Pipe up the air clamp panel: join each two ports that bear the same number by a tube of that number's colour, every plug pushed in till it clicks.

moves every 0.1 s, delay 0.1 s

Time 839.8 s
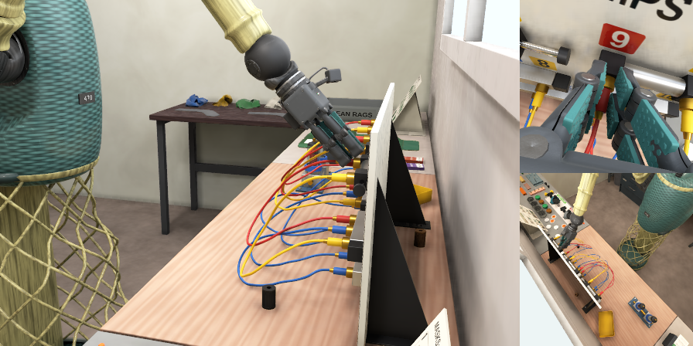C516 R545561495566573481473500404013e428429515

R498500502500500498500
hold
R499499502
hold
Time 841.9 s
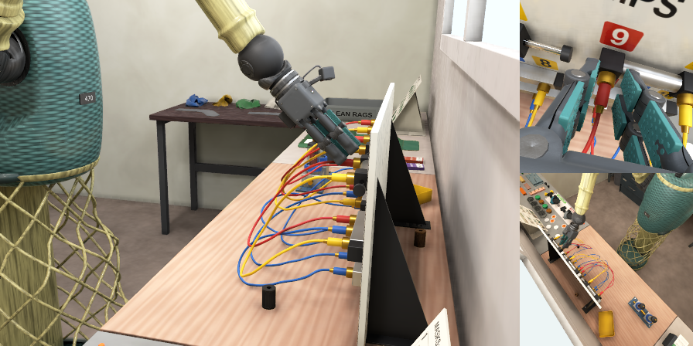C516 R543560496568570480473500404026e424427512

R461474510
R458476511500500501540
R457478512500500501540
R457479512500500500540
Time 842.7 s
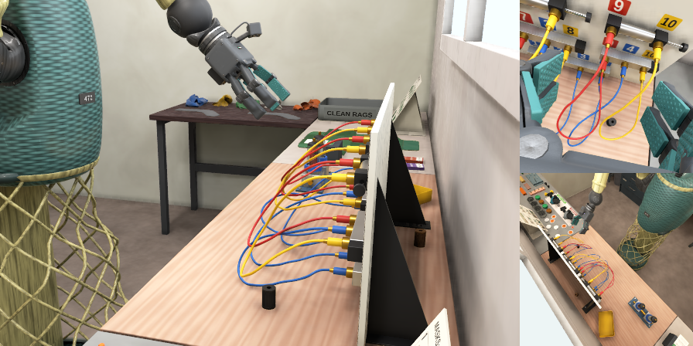C516 R509540505569570480473500404091e392405516

R487494504
R495498501
hold
hold
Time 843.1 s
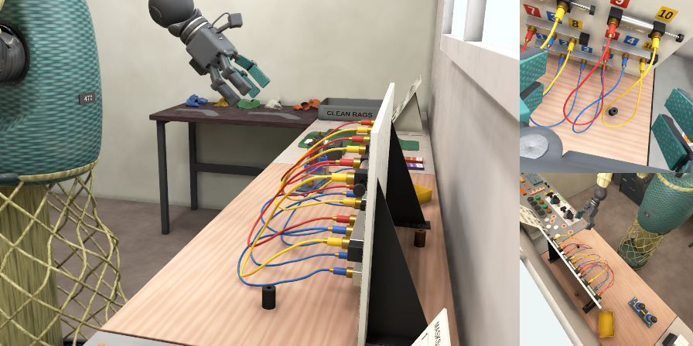C516 R499536508568570481472501404112e385402519

hold
hold
hold
hold
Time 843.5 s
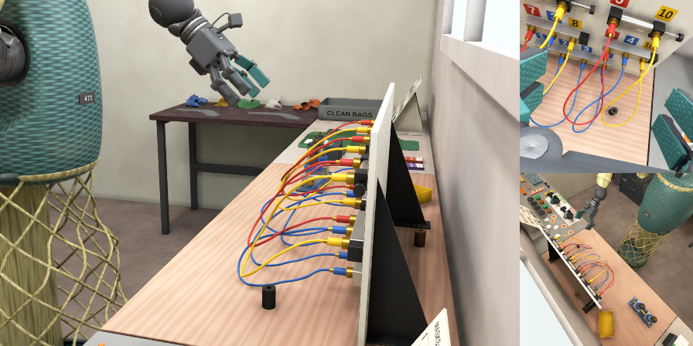C516 R499536508568571481472500404112e385402519

hold
hold
hold
hold
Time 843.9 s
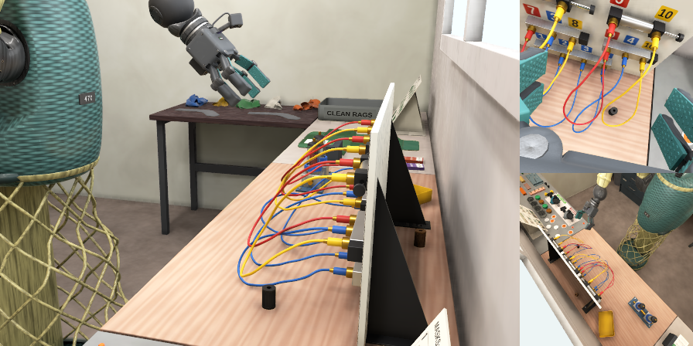C516 R499536507568571481472500404112e385402519

hold
hold
hold
hold
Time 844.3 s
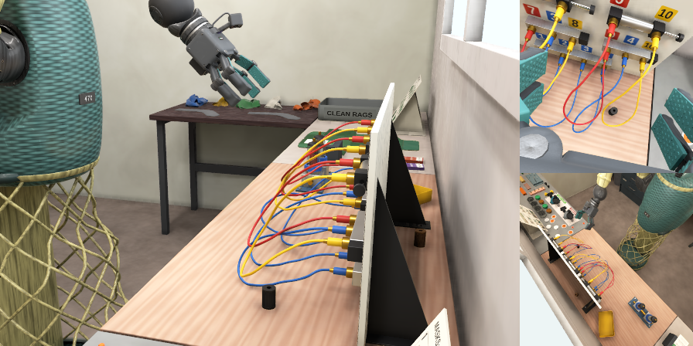C516 R499536507568571481472500404112e385402519

done
